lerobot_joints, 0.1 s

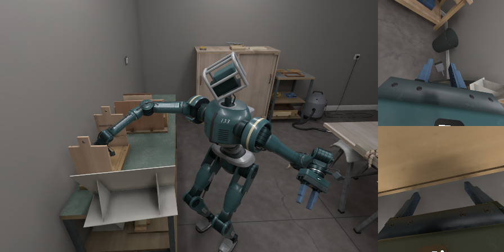R joints 96 44 -120 54 74 -50 -116, 671 -502 50, 47 -40 -79, 64 77 -1, 110. L joints -48 29 95 134 90 -81 29, 211 532 191, 79 13 -60, 50 -70 51, 40. Torso joints 352. Base. Camera 914 626 840, -60 -64 -49, -73 68 0
{"right_j1.pos": 95.6, "right_j2.pos": 43.6, "right_j3.pos": -119.7, "right_j4.pos": 53.8, "right_j5.pos": 73.6, "right_j6.pos": -49.9, "right_j7.pos": -116.1, "right_grip.pos": 100, "left_j1.pos": -47.9, "left_j2.pos": 28.7, "left_j3.pos": 95.3, "left_j4.pos": 133.6, "left_j5.pos": 89.6, "left_j6.pos": -81.4, "left_j7.pos": 28.7, "left_grip.pos": 36, "t1.pos": 352.3, "forward.pos": 0.0, "left.pos": 0.0, "turn_left.pos": 0.0}

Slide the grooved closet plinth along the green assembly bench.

{"right_j1.pos": 92.1, "right_j2.pos": 41.1, "right_j3.pos": -118.4, "right_j4.pos": 47.4, "right_j5.pos": 75.6, "right_j6.pos": -47.7, "right_j7.pos": -119.4, "right_grip.pos": 100, "left_j1.pos": -47.9, "left_j2.pos": 28.6, "left_j3.pos": 95.3, "left_j4.pos": 133.6, "left_j5.pos": 89.6, "left_j6.pos": -81.4, "left_j7.pos": 28.7, "left_grip.pos": 36, "t1.pos": 352.3, "forward.pos": 0.0, "left.pos": 0.0, "turn_left.pos": 0.0}
